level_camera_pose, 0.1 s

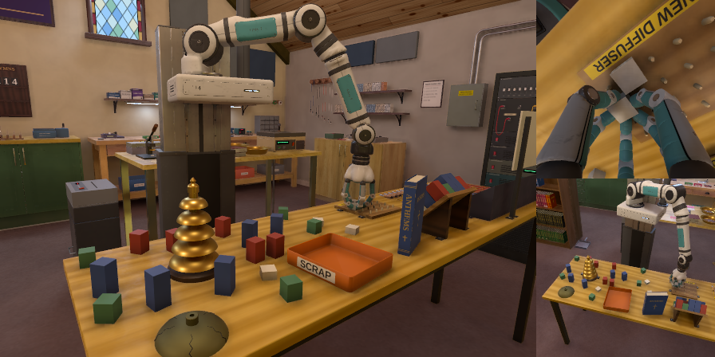R 324 309 1127, -2 100 3, 60 4 -80, 26, tips 0 -25 148, 20 -4 145, 9 16 145, -10 16 144, -22 -6 145. Camera 1055, 0 19 98, 100 -2 0
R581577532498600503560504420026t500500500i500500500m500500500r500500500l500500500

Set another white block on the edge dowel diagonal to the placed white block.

R580581532498600503560504420010t500532480i467509475m483474477r517475478l533509476
